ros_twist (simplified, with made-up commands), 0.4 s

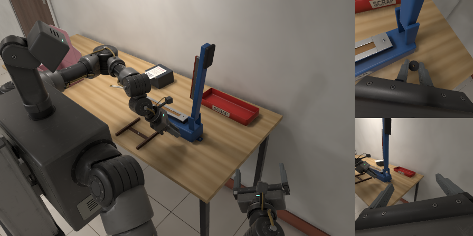R 399 -451 1029, 84 54 -7, 53 -78 32, 110. L 497 -21 860, 49 -37 -79, -61 -80 0, 25. Base. Camera -124 -682 1683, 53 56 -64, 68 -73 -6

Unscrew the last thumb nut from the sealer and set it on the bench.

right_twist: {linear: {x: 0.000, y: 0.000, z: 0.000}, angular: {x: 0.00, y: 0.00, z: 0.00}}
right_gripper: {position: 0.110}
left_twist: {linear: {x: 0.018, y: -0.029, z: -0.110}, angular: {x: 0.00, y: 0.00, z: 0.00}}
left_gripper: {position: 0.000}
cmd_vel: {linear: {x: 0.000, y: 0.000}, angular: {z: 0.000}}
